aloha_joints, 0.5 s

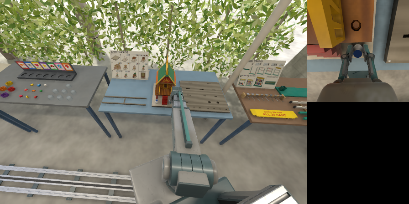R joints 25 73 60 60 0 -58 -2, 604 -260 23, 24 -11 -97, -40 -91 0, 28. Torso joints 707. Base. Camera 25 144 909, 58 -21 -79, -34 -94 0
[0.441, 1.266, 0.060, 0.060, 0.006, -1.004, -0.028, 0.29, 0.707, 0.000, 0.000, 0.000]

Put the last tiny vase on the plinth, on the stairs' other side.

[0.442, 1.263, 0.060, 0.060, 0.007, -0.999, -0.028, 0.46, 0.707, 0.000, 0.000, 0.000]
